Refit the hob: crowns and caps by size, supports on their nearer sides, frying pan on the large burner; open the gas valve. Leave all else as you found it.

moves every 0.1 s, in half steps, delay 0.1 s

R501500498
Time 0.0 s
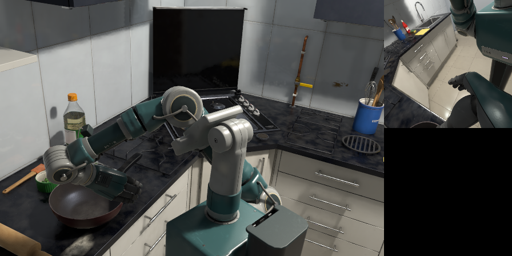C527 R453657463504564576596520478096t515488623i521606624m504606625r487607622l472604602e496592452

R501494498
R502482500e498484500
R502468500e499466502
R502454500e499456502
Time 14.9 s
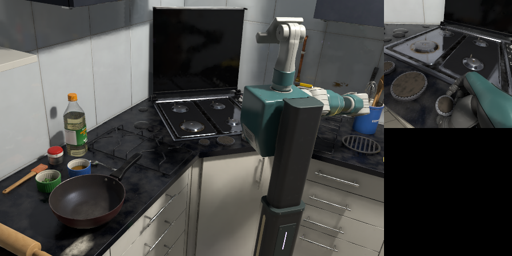C527 R575712646456587478455500590025t515518624i515572625m506543573r490540565l479539559e687650619

Rt501514498m500500497r500500497l501501497
Rt502514498i502486497m500500497r500500497l501500497
Rm500500497
Rm500500497r500500497l500500498
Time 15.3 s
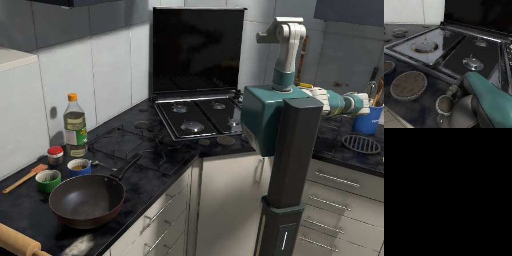C527 R575712646456587478455500590024t515519624i515572625m506543569r490540561l479539555e687650619

Rt501514498m500500497l500500498
Rm500500497r500501497l500500498
hold
Rm500500497r500501498l500501499
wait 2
R498482500500506500500m500501499r499501499l500501499
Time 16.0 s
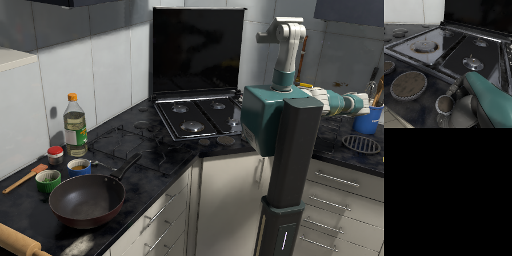C527 R575712646456587478455500590024t515519624i516572625m506544564r490541557l479540552e687650619

R499462506500514500500
R500440516500524500500
R499430529500530500500r500501499l500501499
R499436546500534500500
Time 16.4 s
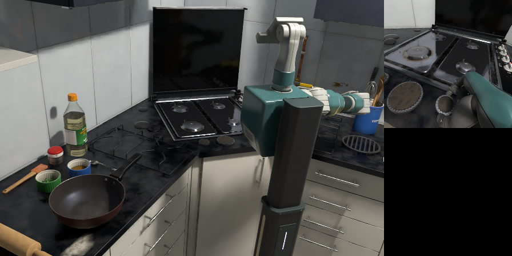C527 R575699652452587487473500596024t515519624i516572625m506544563r490542556l478541551e687648619

R501452564500536500500
R502472582500538500500
R500488595502538500500
R499502599502538500500
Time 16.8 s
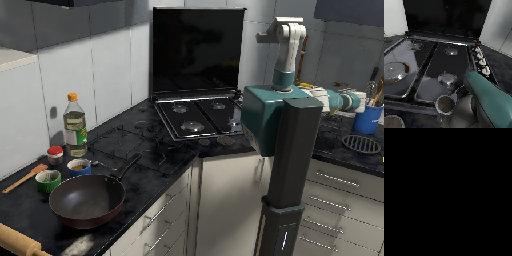C527 R576694668450586498497500600024t515519624i516572625m506544563r490543556l478542551e682650625

R499512597502538500500e461514534
R499526581500536500500
R499536562500532500500
R499540539502524500500
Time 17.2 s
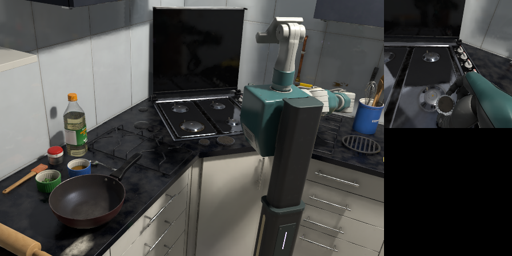C527 R576699686451586511523501597024t515519624i516572625m506544563r490543556l478542551e674654631

R499532523502516500500
R500518508
hold
hold
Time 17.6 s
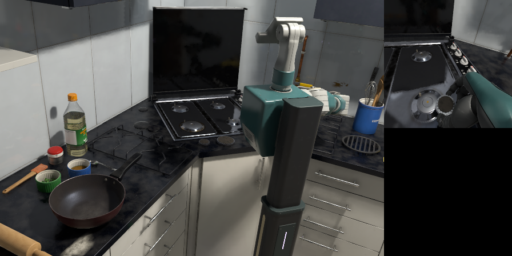C527 R577703690452586515530500595024t515519624i516572625m506544563r490543556l478542551e672657632

R498498499500502500500
R498500499
hold
R495498497
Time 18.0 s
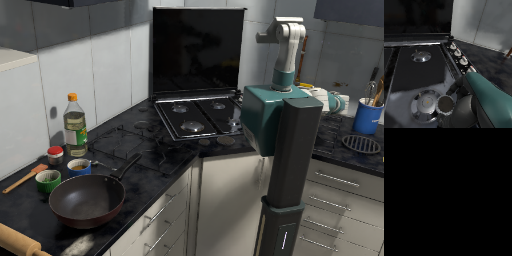C527 R577703690452586515531500595024t515519624i516572625m506544563r490543556l478542551e671657632

R482496502
R467496508
R455502511
R451508512
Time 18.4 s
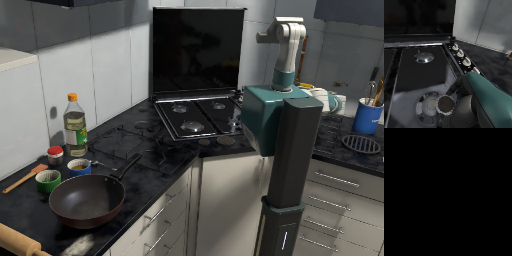C527 R571703692452586515530501595024t515519624i516572625m506544563r490543556l478542551e666659636

R463514509
R479518505502500500500
R492514502
hold
